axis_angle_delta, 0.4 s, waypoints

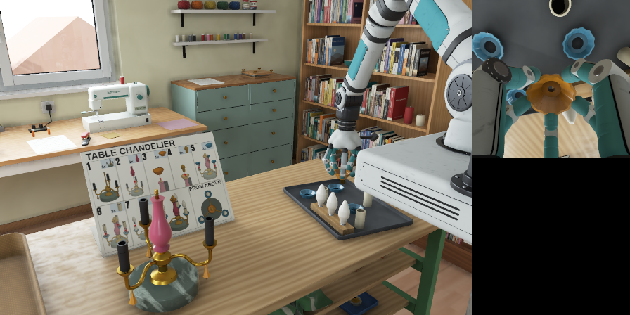R 562 -157 134, 0 -1 -100, -20 98 -1, 51, tips 0 -34 146, 32 -11 146, 19 27 146, -19 26 146, -32 -10 146. Base. Camera -332 748 628, 82 -46 -34, -49 -87 -1

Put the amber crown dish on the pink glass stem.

position: -2.4 14.3 4.4; rotation: 0.73 0.68 0.08 0.4; gripper: 3.6; thumb: 0.0 1.5 -0.6; index: -2.1 0.7 -0.9; middle: -1.1 -1.8 -0.9; ring: 1.2 -1.7 -0.9; little: 1.9 0.6 -0.8
base: 0.0 0.0 0.0
